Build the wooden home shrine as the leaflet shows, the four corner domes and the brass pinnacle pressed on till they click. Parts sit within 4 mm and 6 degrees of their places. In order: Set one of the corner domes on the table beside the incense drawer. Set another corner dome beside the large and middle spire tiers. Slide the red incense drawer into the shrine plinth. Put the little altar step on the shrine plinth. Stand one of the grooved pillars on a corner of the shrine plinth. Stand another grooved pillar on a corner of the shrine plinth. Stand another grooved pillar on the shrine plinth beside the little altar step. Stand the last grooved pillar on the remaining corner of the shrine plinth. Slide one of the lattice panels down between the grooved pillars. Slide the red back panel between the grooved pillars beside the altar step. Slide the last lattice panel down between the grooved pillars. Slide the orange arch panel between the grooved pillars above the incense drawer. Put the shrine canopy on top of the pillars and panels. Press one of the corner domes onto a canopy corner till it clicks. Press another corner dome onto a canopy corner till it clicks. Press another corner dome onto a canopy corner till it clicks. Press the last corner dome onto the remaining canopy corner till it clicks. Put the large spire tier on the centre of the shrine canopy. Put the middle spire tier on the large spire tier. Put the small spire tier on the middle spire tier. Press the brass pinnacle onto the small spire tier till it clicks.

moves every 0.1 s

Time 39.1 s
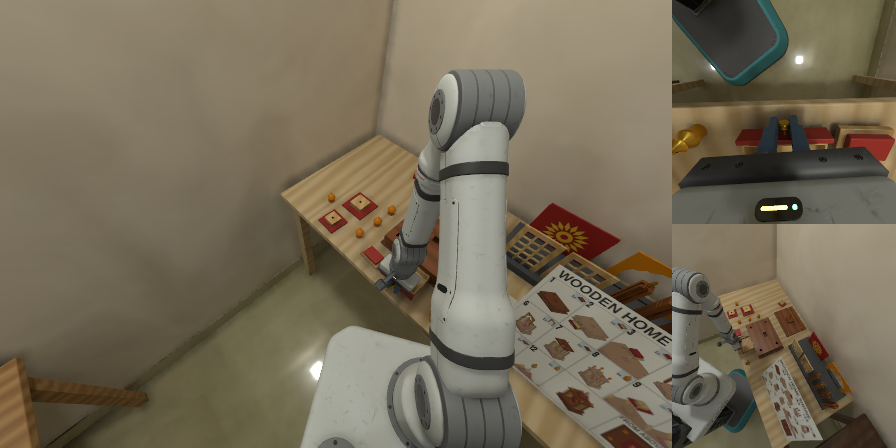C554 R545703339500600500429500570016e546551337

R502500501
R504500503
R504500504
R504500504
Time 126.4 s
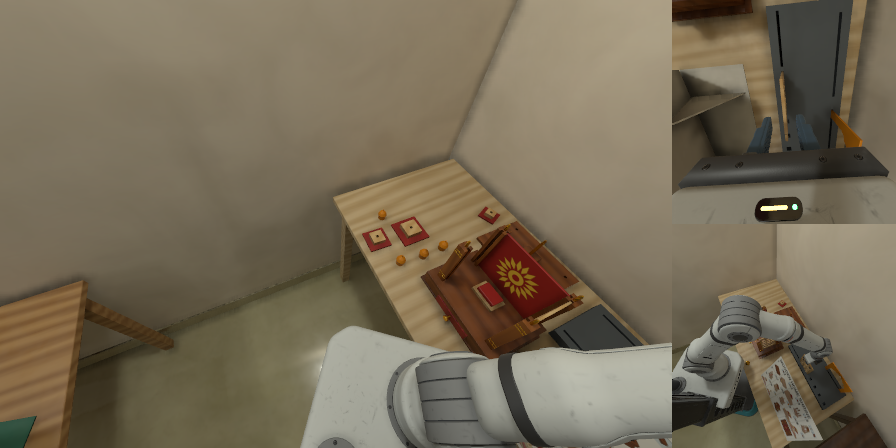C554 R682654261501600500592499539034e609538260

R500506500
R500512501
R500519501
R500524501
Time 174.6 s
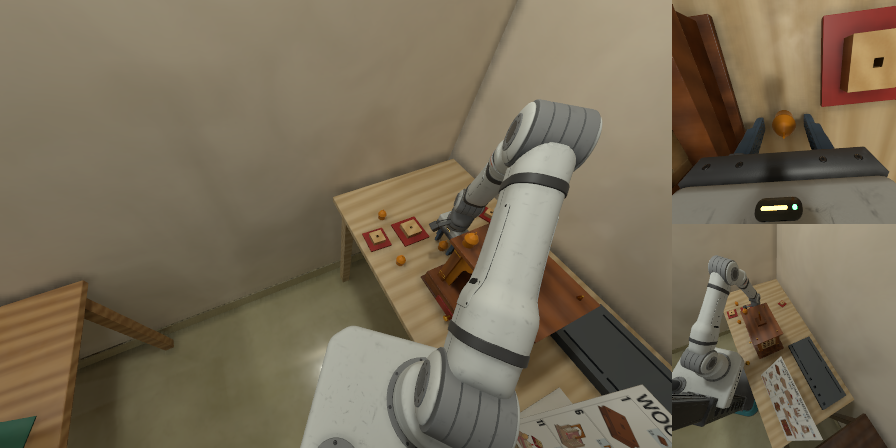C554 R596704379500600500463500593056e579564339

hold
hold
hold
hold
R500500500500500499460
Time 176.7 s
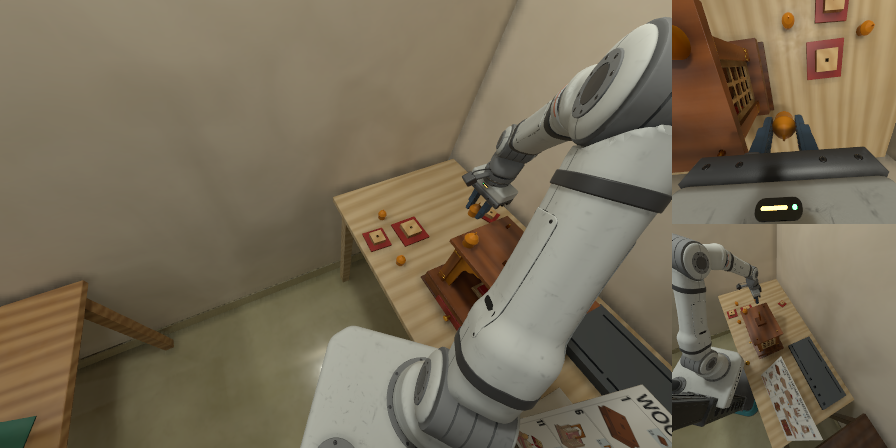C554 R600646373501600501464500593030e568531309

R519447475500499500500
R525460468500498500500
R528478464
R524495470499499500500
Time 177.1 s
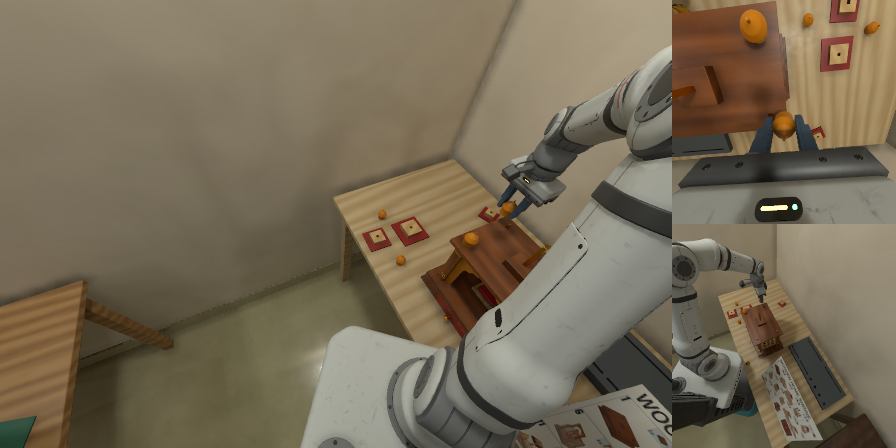C554 R609632361501600501462499592030e567524295

R515506482499499500500
R507509492
hold
hold
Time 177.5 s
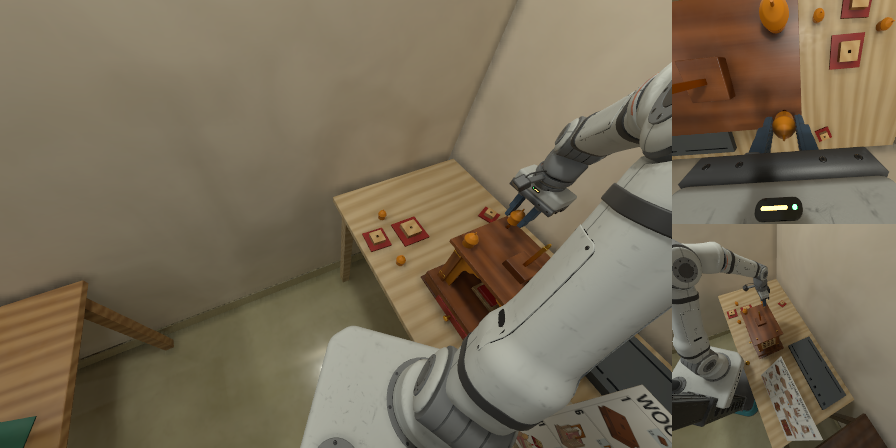C554 R614634356501600500461500592030e569524293

hold
R500503500
R500507500
R500508500
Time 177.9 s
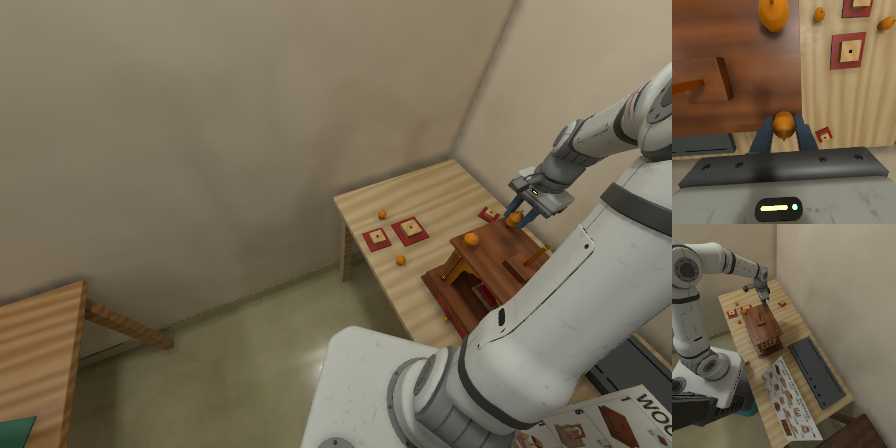C554 R614636356501600500461500592030e569524294

R499507500
R499507500
R500507500
R501506500
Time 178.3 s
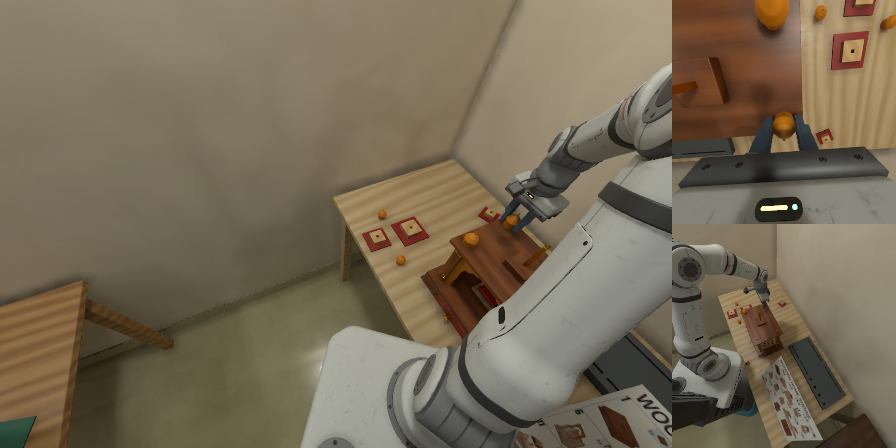C554 R613639356501600500461500592030e570525295

R500505500
R500505500
R500506500
R500506499
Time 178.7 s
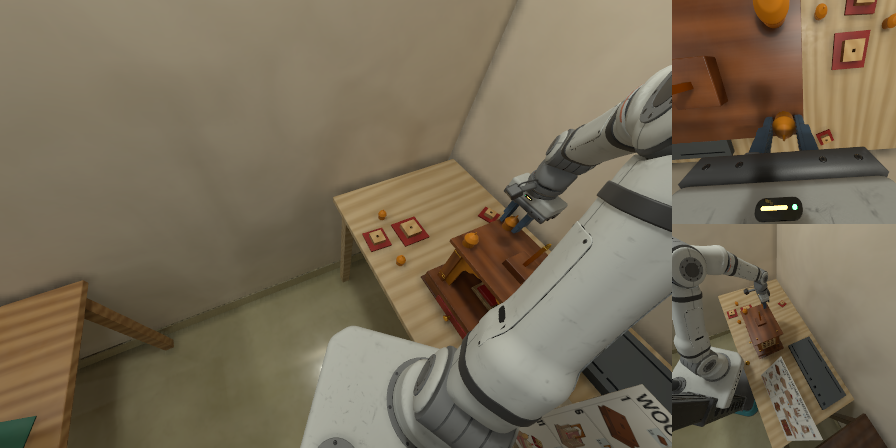C554 R614641356501600500461500592030e571525296

R500509499
R500510499
R500512499
R500513500
R499512499
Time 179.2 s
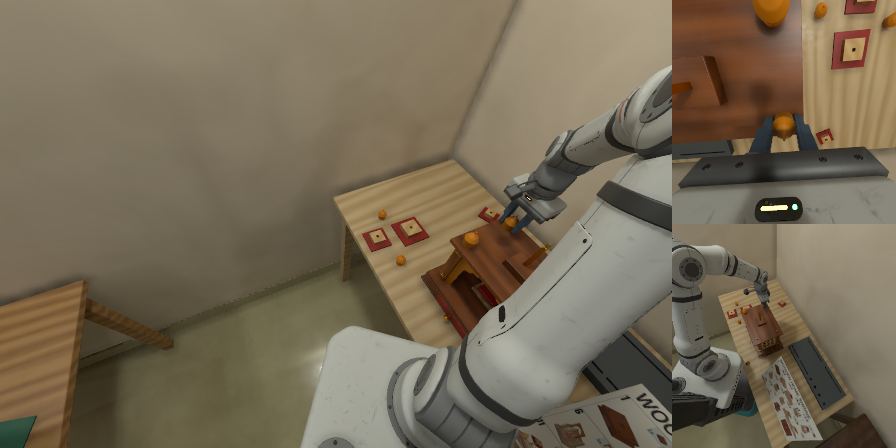C554 R614641357502600501461500592030e571525297

R499507499
R499502499
R500501499
hold
hold
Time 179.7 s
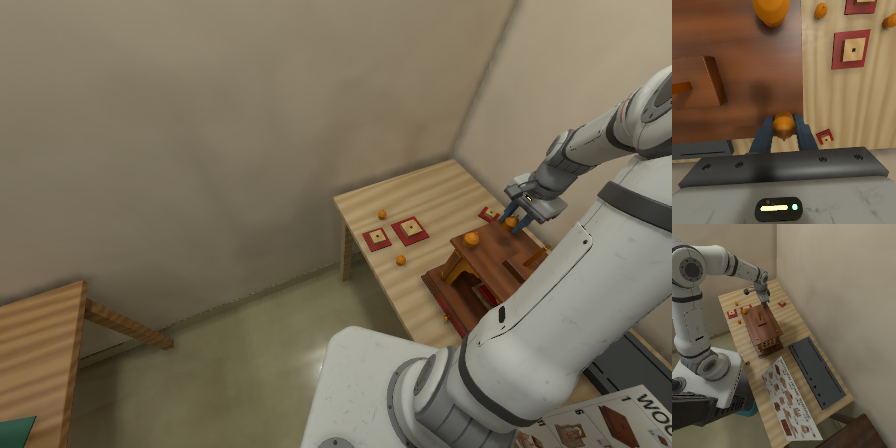C554 R614641356501600501461500592030e571525296

R499501499499500500526
hold
hold
hold
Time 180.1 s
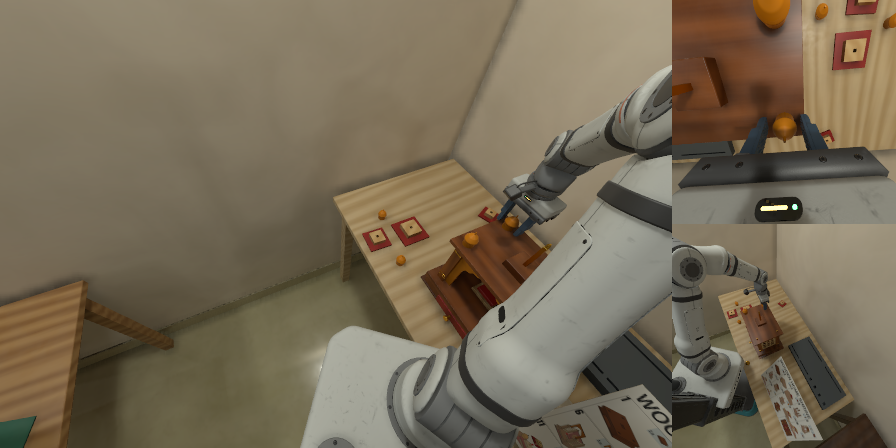C554 R613641356501600500461500592051e570525296

hold
hold
R500498500
R500488500
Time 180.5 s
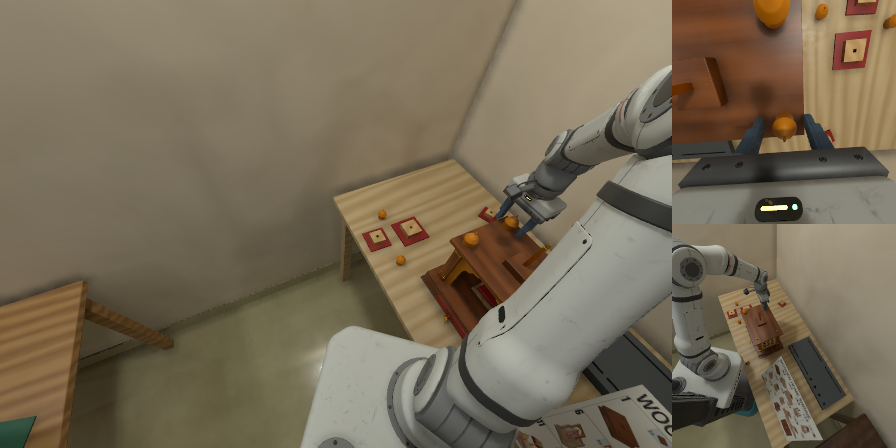C554 R613641356501600500461501592056e570525296

R500477500
R499469500
R496467501
R482474503
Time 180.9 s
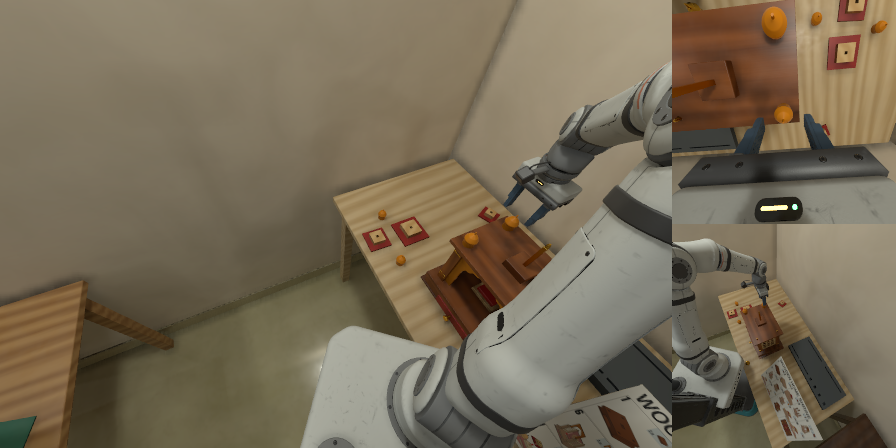C554 R612627356501600500461501592056e566522291

R466483504500501501500
R452491506
R444496507500501500500
R441501508
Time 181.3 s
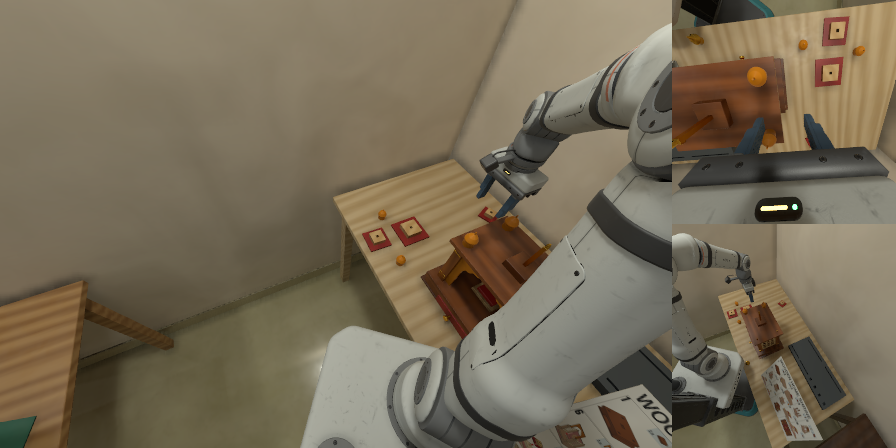C554 R591624359501600500462500593056e558519286

R442508508
R450524506500501501500
R460539505
R469550505
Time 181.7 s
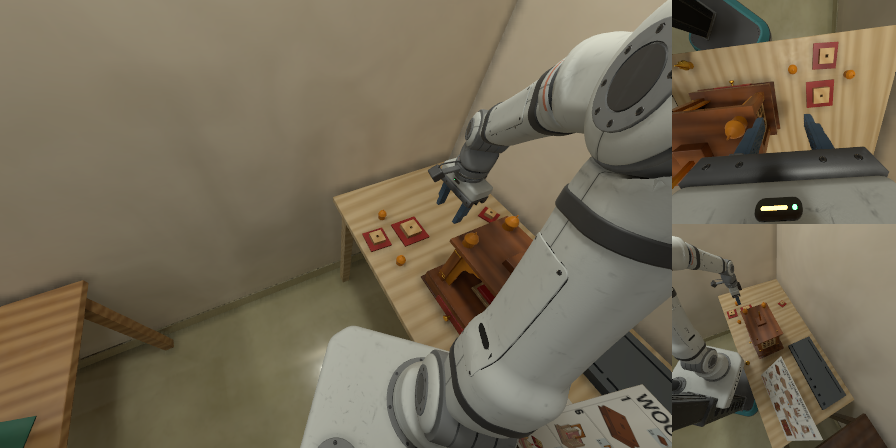C554 R571636362501600500463500593056e553520289

R475555504
R480557502
R484558501501501500500
R486558502
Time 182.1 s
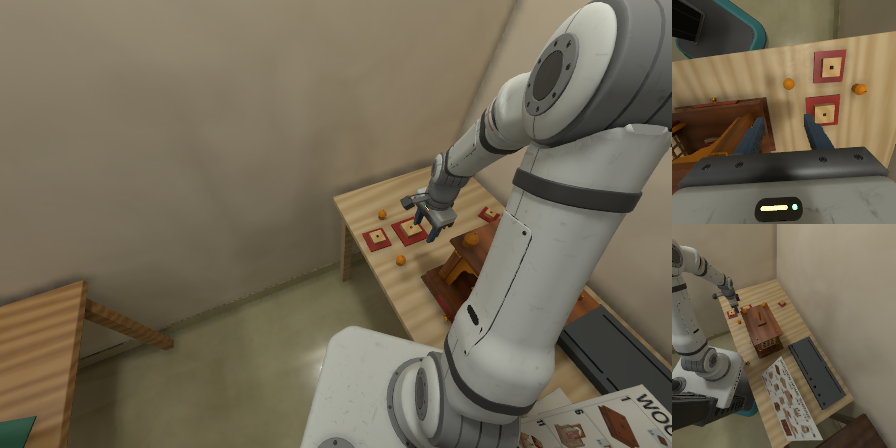C554 R562661363501600500464500593056e553527306

R486557502
R487553502
R488546501
R492534500
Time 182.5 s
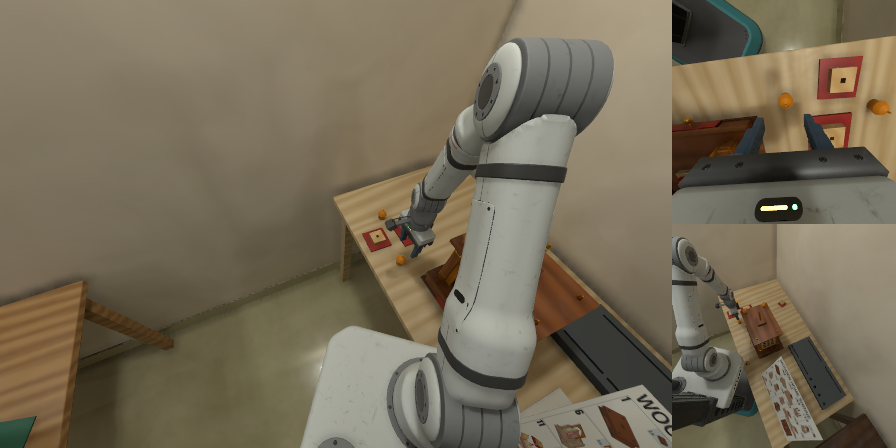C554 R557683364501600500464500593056e552539324

R495523500
R497511500
hold
hold
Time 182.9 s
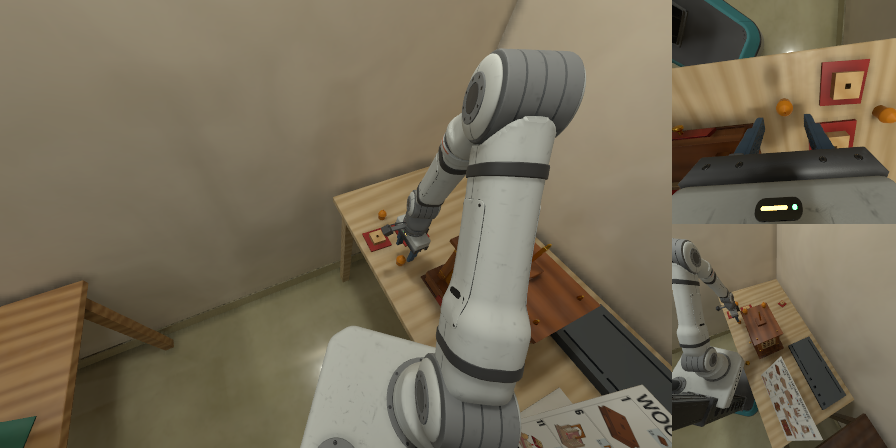C554 R556687364501600501464499593056e552543329

hold
R500506500
R500514500
R500522500
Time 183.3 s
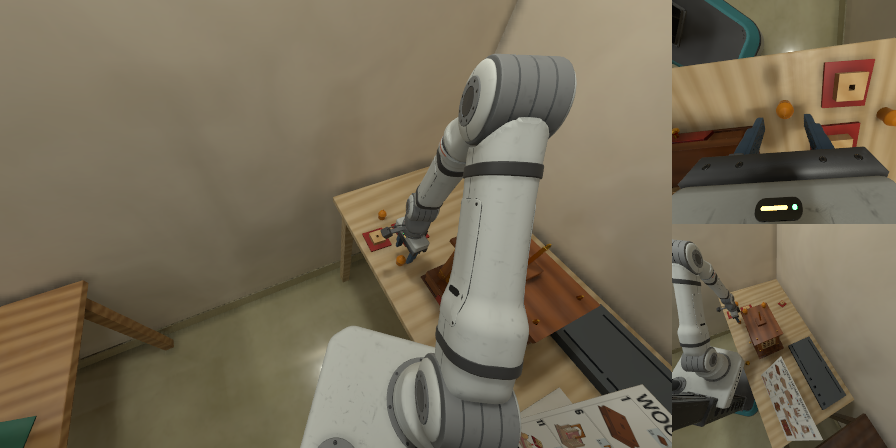C554 R556691364501600501464499593056e552545331

R500527501
R500527500
R500524500
R500518500
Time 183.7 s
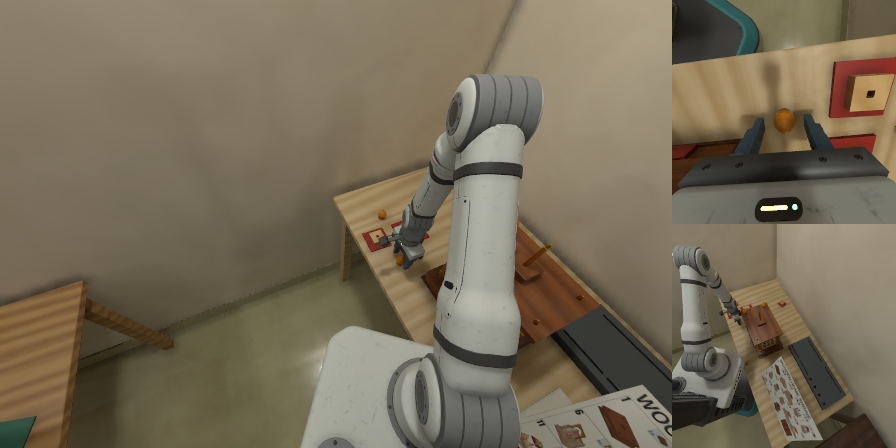C554 R556702364501600501464500593056e553553338

R500512500
R500506500
hold
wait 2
R500500499500500500460
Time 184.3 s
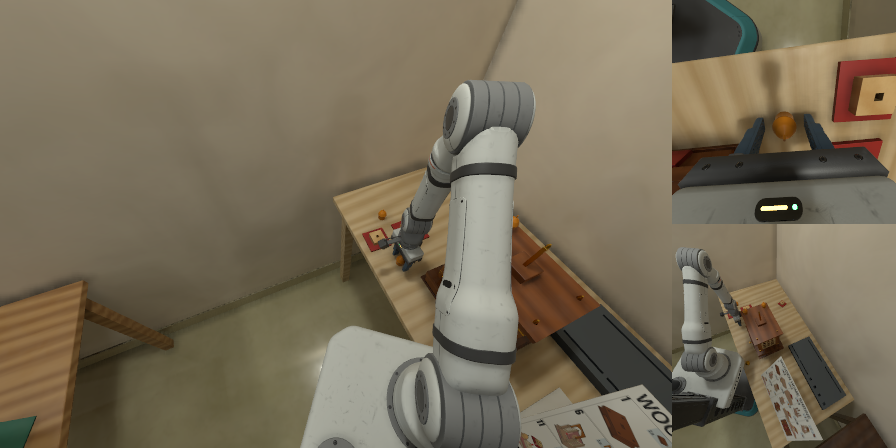C554 R556705364501600501464499593056e553556340

R500500499500500500460
R500499500500500500460
hold
hold
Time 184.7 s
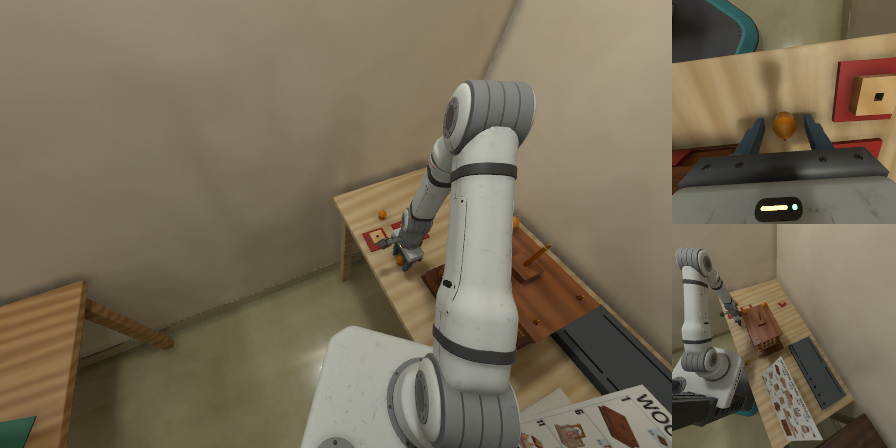C554 R556704364501600501464499593056e553556340

hold
R500500500500500500460
R500500500500500500460
hold
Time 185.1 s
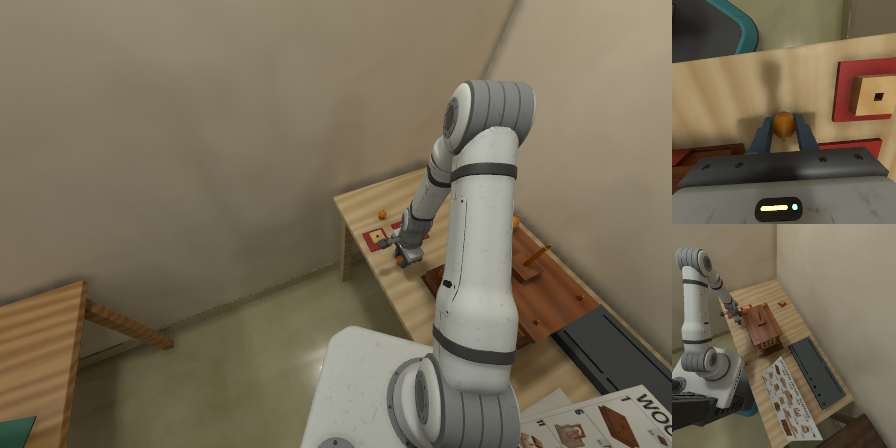C554 R556705364501600501464499593031e553556340

hold
R500494499
R501483499
R502468497
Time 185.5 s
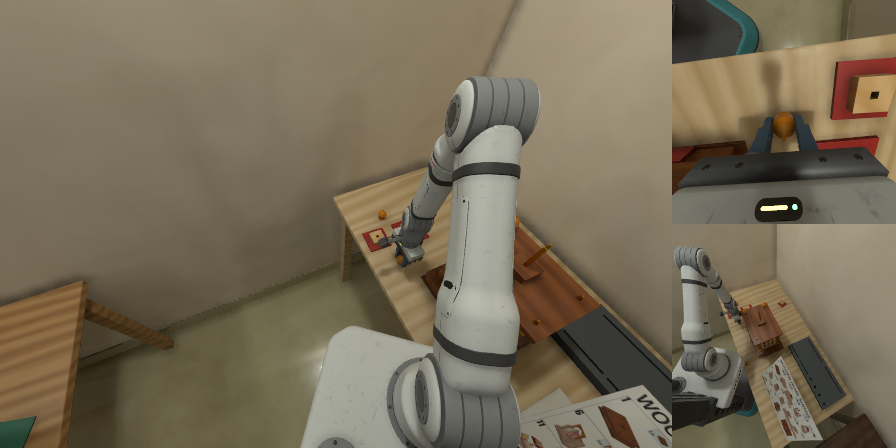C554 R556701364501600501464499593030e553553338

R504454495
R504446493
R505442493
R505441493
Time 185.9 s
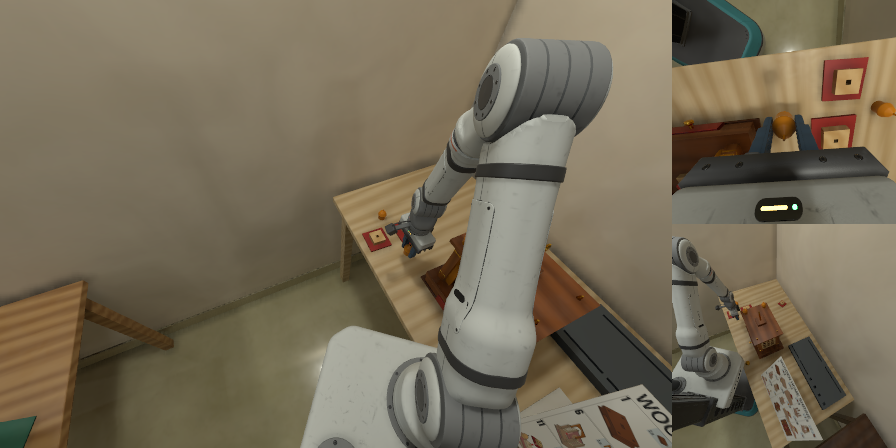C554 R558679362501600501464499593030e553537322

R505441492
R506441491
R508441490
R509443487
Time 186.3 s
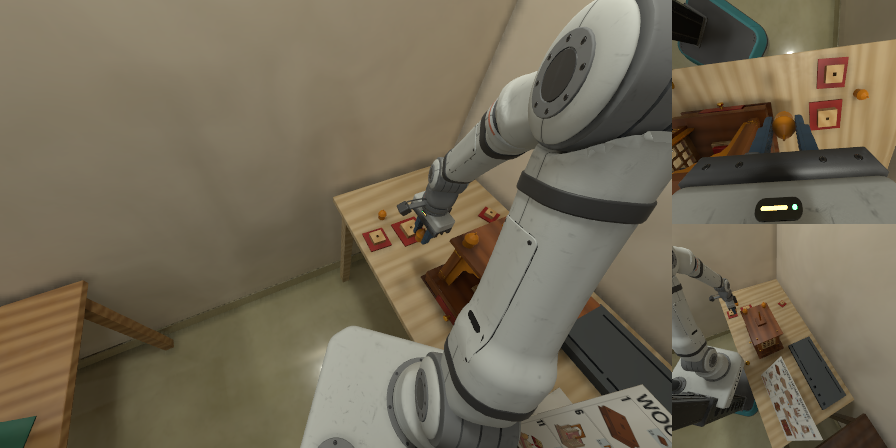C554 R560654358501600501464499593030e551523299

R511444484
R515447479
R520452473499499500500
R525461465
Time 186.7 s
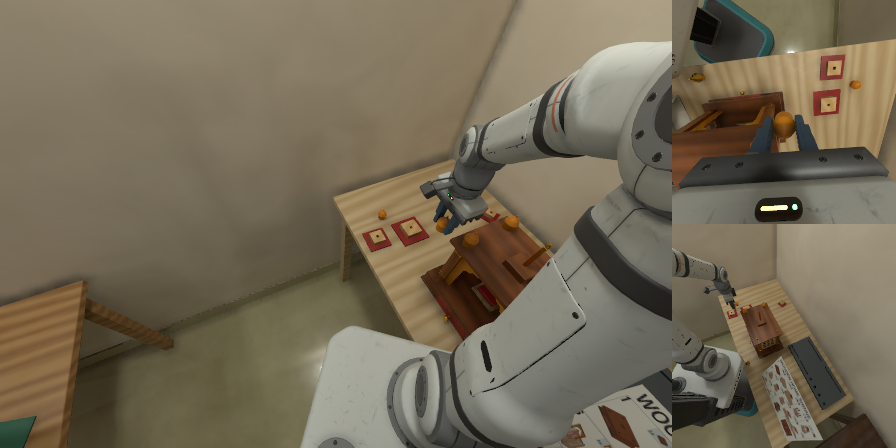C554 R567631348501600501463499593030e549516276

R529472459
R532486454
R534498452499499500500
R535507452
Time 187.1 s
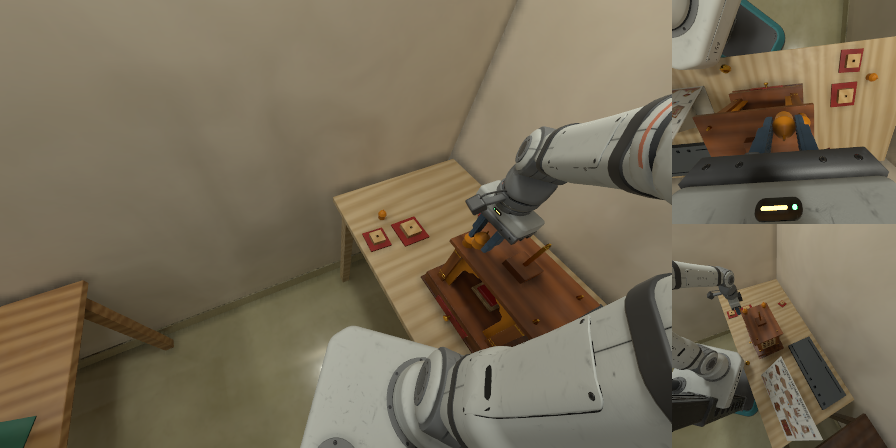C554 R580623329500600501463499593030e544515259

R535511451
R535512451
R535512451499499499500
R533513454
